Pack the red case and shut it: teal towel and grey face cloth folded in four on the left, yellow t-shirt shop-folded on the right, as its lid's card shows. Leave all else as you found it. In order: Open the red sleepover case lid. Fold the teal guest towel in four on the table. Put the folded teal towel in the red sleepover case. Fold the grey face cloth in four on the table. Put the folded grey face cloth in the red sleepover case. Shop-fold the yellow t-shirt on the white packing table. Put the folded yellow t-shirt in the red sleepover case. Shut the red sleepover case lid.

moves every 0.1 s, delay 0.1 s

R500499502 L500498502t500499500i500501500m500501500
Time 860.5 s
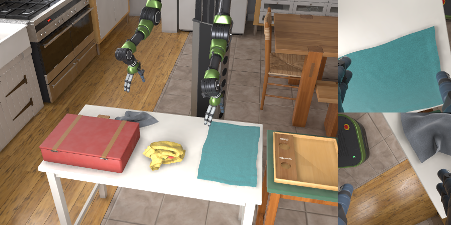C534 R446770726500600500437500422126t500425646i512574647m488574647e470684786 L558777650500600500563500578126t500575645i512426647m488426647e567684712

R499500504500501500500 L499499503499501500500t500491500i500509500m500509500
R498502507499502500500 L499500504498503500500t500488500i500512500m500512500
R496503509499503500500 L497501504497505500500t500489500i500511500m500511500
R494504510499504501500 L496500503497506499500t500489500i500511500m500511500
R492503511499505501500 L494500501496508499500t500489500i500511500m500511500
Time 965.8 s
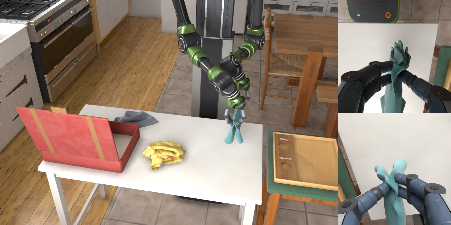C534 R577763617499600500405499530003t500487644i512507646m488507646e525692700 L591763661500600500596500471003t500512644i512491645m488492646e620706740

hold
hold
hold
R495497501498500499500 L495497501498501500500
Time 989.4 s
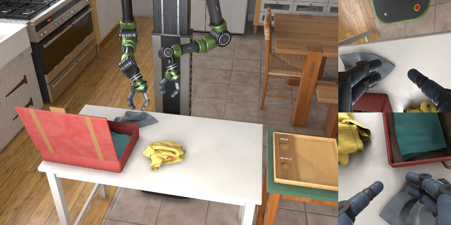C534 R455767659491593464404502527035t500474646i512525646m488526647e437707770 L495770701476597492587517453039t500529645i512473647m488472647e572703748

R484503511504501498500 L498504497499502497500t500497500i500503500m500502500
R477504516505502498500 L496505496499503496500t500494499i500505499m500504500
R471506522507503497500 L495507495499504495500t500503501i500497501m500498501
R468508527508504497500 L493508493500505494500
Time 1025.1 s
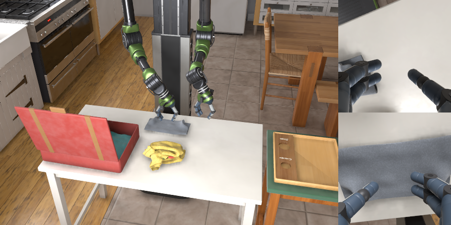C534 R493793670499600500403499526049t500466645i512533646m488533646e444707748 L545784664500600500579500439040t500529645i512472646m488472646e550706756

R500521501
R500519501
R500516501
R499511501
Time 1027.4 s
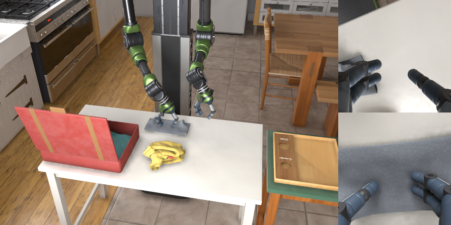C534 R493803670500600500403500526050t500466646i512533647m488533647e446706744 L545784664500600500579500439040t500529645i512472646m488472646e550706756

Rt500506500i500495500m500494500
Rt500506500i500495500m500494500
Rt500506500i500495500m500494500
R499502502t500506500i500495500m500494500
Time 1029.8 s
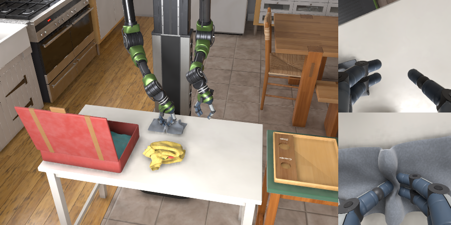C534 R493803670500600500403500526004t500490643i512511646m488511645e445706744 L545784664500600500579500439040t500529645i512472646m488472646e550706756

R500502501
hold
hold
R500502501
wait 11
Rt500525485
hold
hold
hold
hold
hold
R500497501
R500493501
R500484501
R500476500
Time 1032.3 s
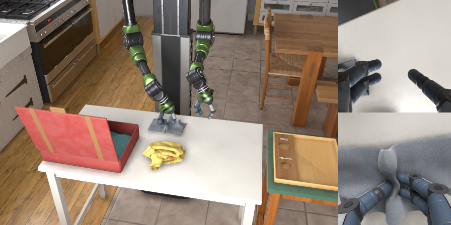C534 R493802670500600500403500526004t500490643i512511646m488511645e445706744 L545784664500600500579500439040t500529645i512472646m488472646e550706756

R499470500
R499467500
R498466499500499500500
R498466498499499500500
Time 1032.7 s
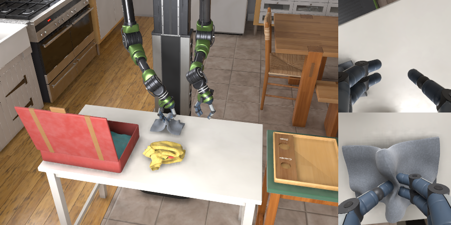C534 R493794669500600499403500526004t500490643i512511646m488511645e444707747 L545784664500600500579500439040t500529645i512472646m488472646e550706756

R497466497497498501500
R497467495494497501500
R495467494492496502500
R495469494491495502500
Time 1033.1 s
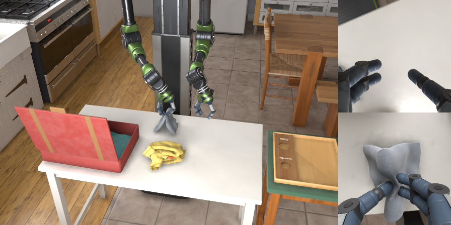C534 R492784668500600496403501524004t500490643i512511646m488511645e442707751 L545784664500600500579500439040t500529645i512472646m488472646e550706756

R495473494492496503500
R496480495493497502500
R497487497
hold
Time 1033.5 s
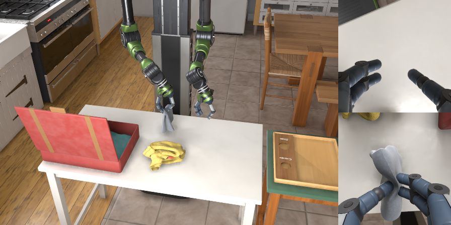C534 R491776666497599488402500520004t500490643i512511646m488511645e441707754 L545784664500600500579500439040t500529645i512472646m488472646e550706756

R499496500499499500500
hold
hold
hold
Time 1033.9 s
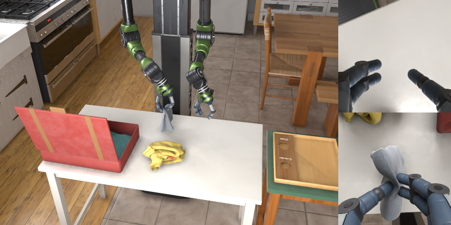C534 R491775665497599486402500519004t500490643i512511646m488511645e441707755 L545784664500600500579500439040t500529645i512472646m488472646e550706756

hold
R500500501
hold
hold
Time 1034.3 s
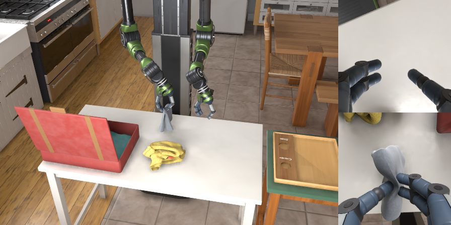C534 R491775665497599487402500519004t500490643i512511646m488511645e441707755 L545784664500600500579500439040t500529645i512472646m488472646e550706756

hold
hold
hold
hold
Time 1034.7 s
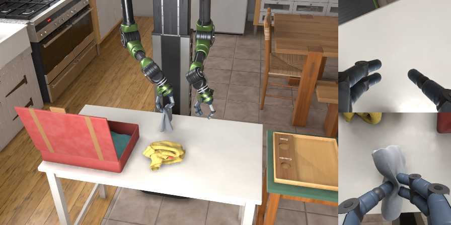C534 R491775665497599487402500519004t500490643i512511646m488511645e441707755 L545784664500600500579500439040t500529645i512472646m488472646e550706756

hold
hold
hold
R498496501499498501500
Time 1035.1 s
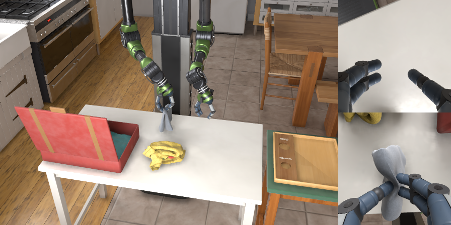C534 R491775665497599487402500519004t500490643i512511646m488511645e441707755 L545784664500600500579500439040t500529645i512472646m488472646e550706756

R495492500497495502500
R491486499496492503500
R487482498494488504500
R483477497493485505500
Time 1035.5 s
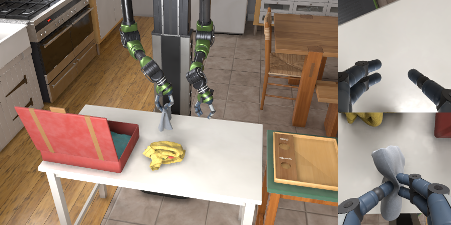C534 R489772665496599484401499514003t500490643i512511646m488511645e440707755 L545784664500600500579500439040t500529645i512472646m488472646e550706756

R479474496492482506500
R476472495491480507500
R474473495491479508500
R472476495492478509500
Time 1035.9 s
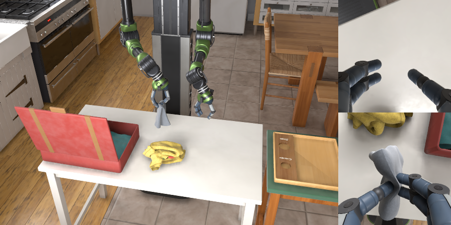C534 R483765663494597475400493496003t500491643i512511646m488510645e439708757 L545784664500600500579500439040t500529645i512472646m488472646e550706756

R470480495493478509500
R469483495493478510500
R468486494493478510500
R467487494494478511500
